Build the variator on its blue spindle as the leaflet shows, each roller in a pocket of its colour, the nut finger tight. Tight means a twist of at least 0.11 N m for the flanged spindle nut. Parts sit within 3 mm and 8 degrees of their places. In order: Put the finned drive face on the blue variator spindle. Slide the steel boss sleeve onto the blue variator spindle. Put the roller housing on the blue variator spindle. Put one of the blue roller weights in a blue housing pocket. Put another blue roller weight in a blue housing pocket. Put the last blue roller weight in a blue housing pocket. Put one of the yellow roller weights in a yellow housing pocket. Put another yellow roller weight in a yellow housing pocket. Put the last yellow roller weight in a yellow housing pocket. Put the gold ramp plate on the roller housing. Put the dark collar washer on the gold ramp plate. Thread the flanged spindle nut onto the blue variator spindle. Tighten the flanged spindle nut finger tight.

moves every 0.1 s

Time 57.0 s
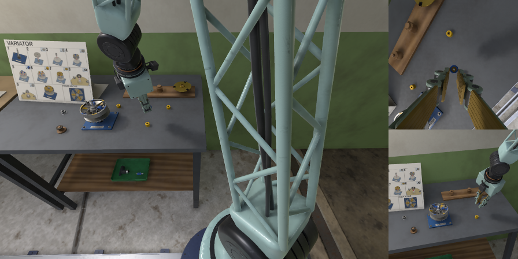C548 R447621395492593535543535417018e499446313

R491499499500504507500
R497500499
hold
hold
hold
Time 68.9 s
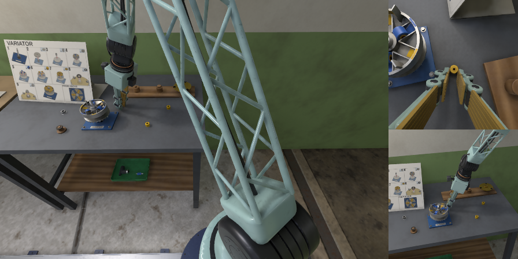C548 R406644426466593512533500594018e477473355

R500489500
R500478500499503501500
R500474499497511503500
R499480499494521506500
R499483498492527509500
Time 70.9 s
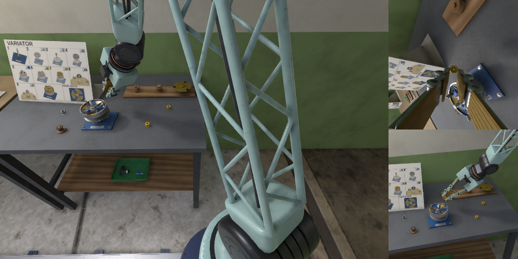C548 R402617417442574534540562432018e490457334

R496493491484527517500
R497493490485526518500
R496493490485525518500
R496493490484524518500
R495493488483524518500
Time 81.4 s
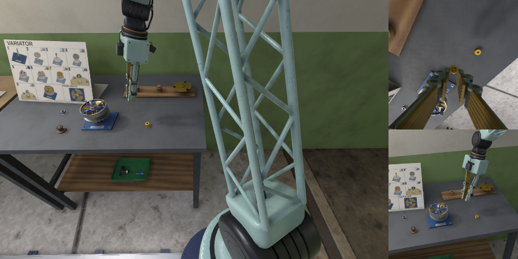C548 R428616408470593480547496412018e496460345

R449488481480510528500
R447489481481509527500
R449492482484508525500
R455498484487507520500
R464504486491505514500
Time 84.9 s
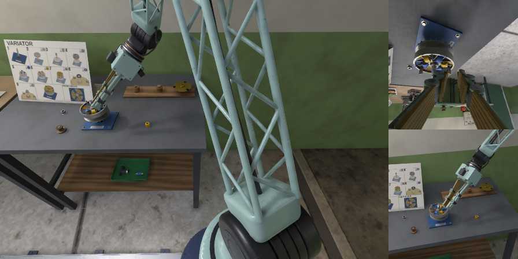C548 R402614394437568463539486409025e491470357

R534501493512489476500
R530505494515487473500
R527506495516487473500
R525508495518488473500
R524508495520488474500
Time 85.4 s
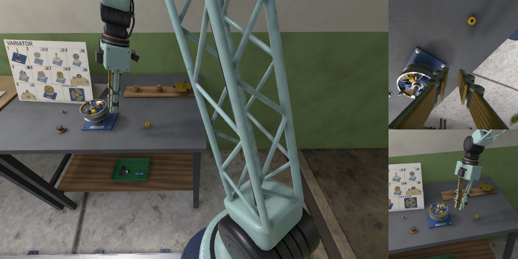C548 R417617391478595476552490415025e488460340

R523507495521488476500
R523508496521488478500
R524509496521488480500
R525510496520487482500
R525511495519486484500
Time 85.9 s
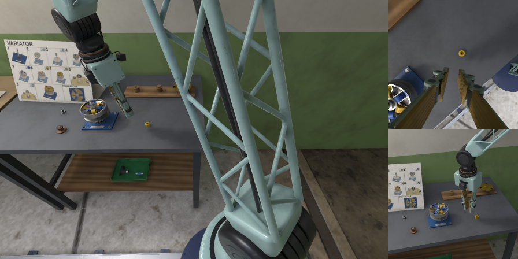C548 R430622389512599510567499426025e481456324

R525515495516487486500
R523517496513489489500
R516517498508492492500
R508515499504496495500
R503509500
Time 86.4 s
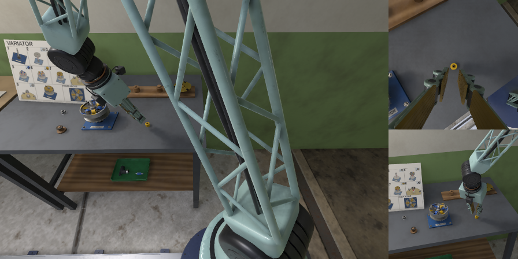C548 R439630387522594527577500436025e476456319

hold
hold
R502511502500500500506
R504522505
R504528506
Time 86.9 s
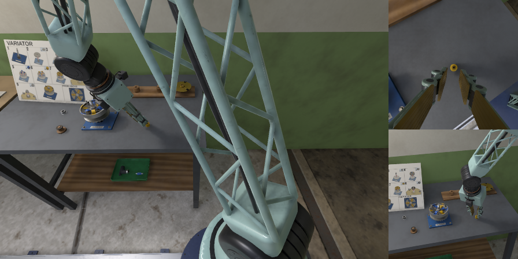C548 R440636389523593527577500436031e473459322

R504525504
R503519503
R503514503
R501507502
hold
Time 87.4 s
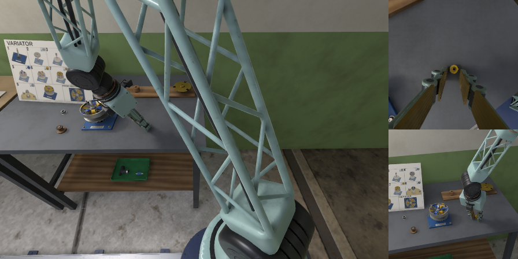C548 R441644390523593527577500436030e468463328

hold
R501501500500499500484
hold
R500501500500500500500
hold
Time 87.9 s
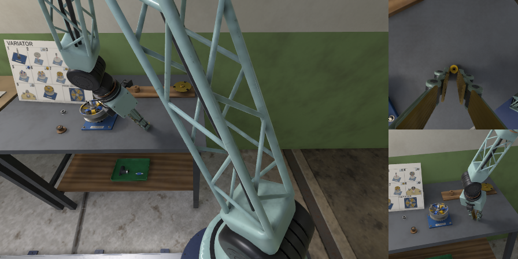C548 R441644390522593528577500437019e468463328

hold
hold
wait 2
R500489500
R499477500501502500500
R495465500505509502500
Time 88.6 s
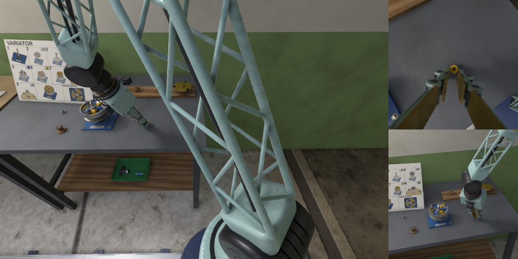C548 R441639390523593528577501436018e470461325

R489463502509518504500
R483464502512525506500
R477470502514528508500
R474476502516529510500
R473481502516528511500
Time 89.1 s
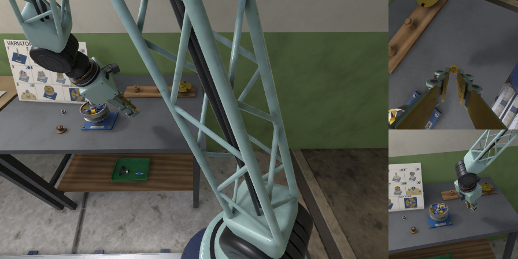C548 R432622391524590537541525412018e473456315

R474486502516527512500
R474488502516526513500
R474489502516525514500
R475491502516525515500
R475492502516524517500
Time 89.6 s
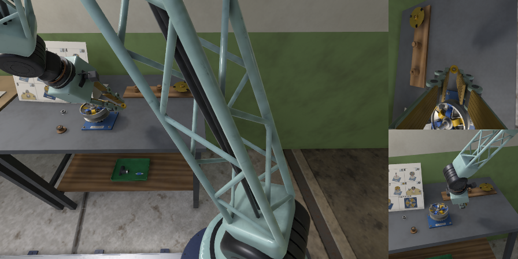C548 R418615392524583549488553416018e466458310

R475492502516523518500
R476491502515523519500
R476492502515522520500
R476491502515522521500
R475491502515522522500
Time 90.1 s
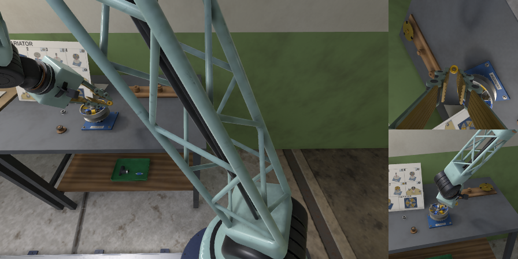C548 R406611393520576561438559448018e460460306

R474490502514521523500
R473491502514520525500
R473491502514520526500
R471492503513519527500
R468494503512518527500
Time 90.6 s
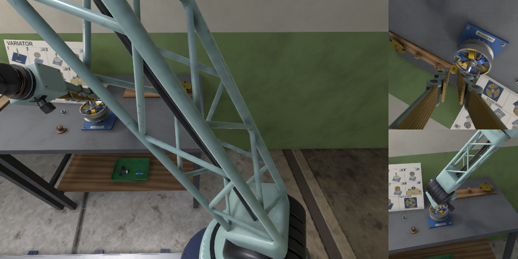C548 R391606394514568572405529490018e454462303

R466497504511517527500
R467506505510515525500
R473517506509512522500
R483523506507507517500
R493523505504503510500
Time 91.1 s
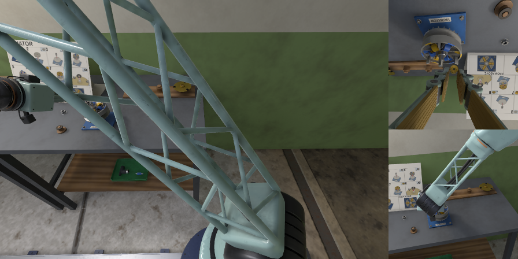C548 R377611397508560579402489518018e443470304

R499517503
R501509501
hold
hold
hold
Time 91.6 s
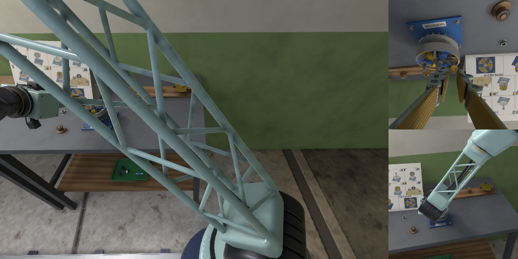C548 R377615397506560580403485518018e440472305

R500506503
R500511505
R500513506
R500510504
R501507503
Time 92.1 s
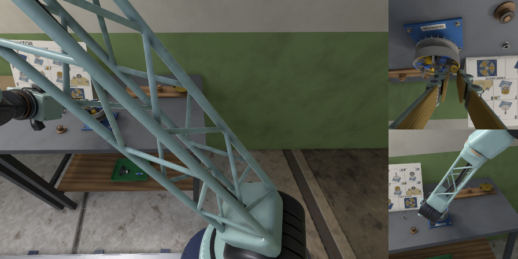C548 R376620399506560580403485518018e437475307

R501505502
R500503501
hold
hold
hold
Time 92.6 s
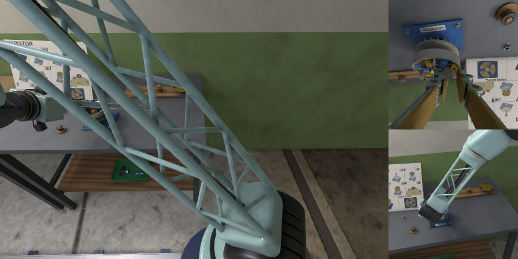C548 R377621400506560580403485518018e437475308

R500500500500501500510
R500500500500501500506
R500500500500500500500
hold
hold
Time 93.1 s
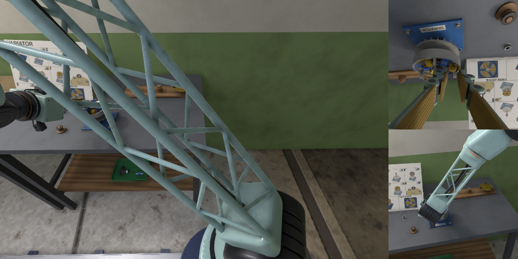C548 R377621400506560580403485519025e437476308

hold
hold
hold
R500489498
R501478497500500499500
R507467497499498496500
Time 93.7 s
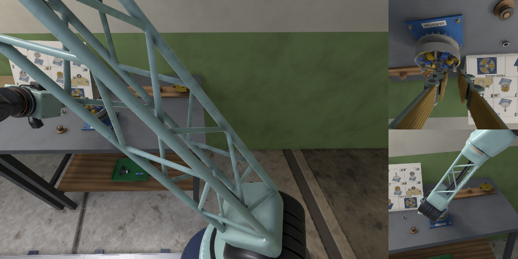C548 R377615399506560580403486518025e439473306

R515465502498495490500
R531470511497491483500
R542481519496488477500
R546494524495485473500
R544501523494484470500
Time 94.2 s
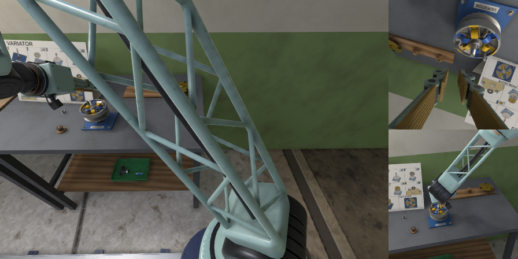C548 R395605407512562578403523496025e454463308

R541505523493484470500
R538505521492485471500
R537504520492484471500
R535505519491484471500
R534505519490484472500
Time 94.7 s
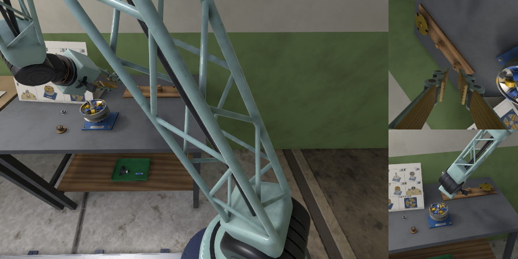C548 R415607418522565573434565462025e460462315

R533505518490483472500
R533504518489482473500
R533504517488483473500
R533504518487482473500
R532505518487482474500
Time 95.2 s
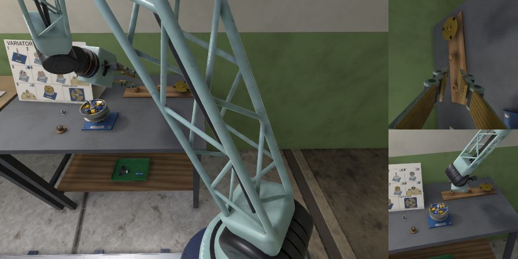C548 R432610428530567568487573433025e466462323

R534504519487482475500
R534505519486481475500
R535505519485481476500
R536505520485481476500
R539505521484481477500
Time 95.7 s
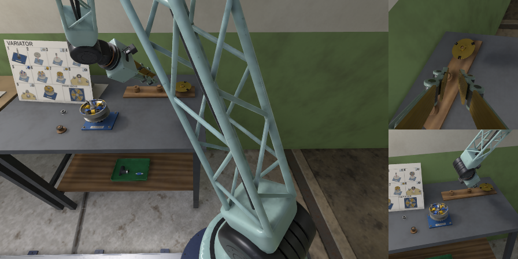C548 R451612438538570561541546422025e472463332

R541505522484480477500
R543507524484481479500
R543509525485482481500
R539511523488486485500
R533512519491489489500
